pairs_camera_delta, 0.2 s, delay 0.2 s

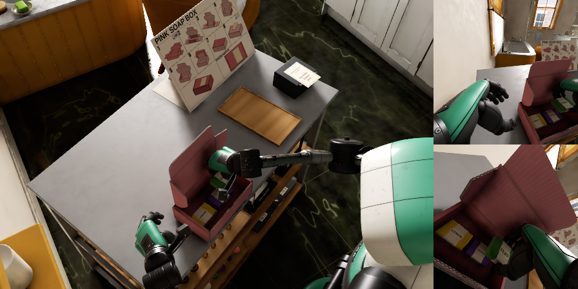R 19 95 1240, 14 45 88, -80 -48 37, 45, tips 16 16 124, 21 76 126, 4 76 126, -13 71 121, -28 88 110. L -123 207 1060, 33 0 94, 80 53 -28, 47, tips 15 -16 125, 21 -78 125, 4 -78 126, -12 -78 122, -27 -80 109. Base. Camera 1904, -1 -59 -81

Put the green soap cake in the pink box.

R: position x=-38 y=+63 z=+3 rotation rx=-0.1 ry=-0.3 rz=+0.1 grip=-15 thumb thumb_x=+1 thumb_y=+16 thumb_z=-3 index index_x=+0 index_y=-10 index_z=-2 middle middle_x=+0 middle_y=-6 middle_z=-1 ring ring_x=+0 ring_y=-1 ring_z=-1 little little_x=+0 little_y=+1 little_z=+0 | L: position x=+0 y=+0 z=+0 rotation rx=+0.1 ry=+0.0 rz=+0.0 grip=-1 thumb thumb_x=+0 thumb_y=+0 thumb_z=+0 middle middle_x=+0 middle_y=+1 middle_z=+0 ring ring_x=+0 ring_y=+0 ring_z=+0 little little_x=-1 little_y=+0 little_z=+0 | base forward=+0 left=+0 turn_left=+0.0
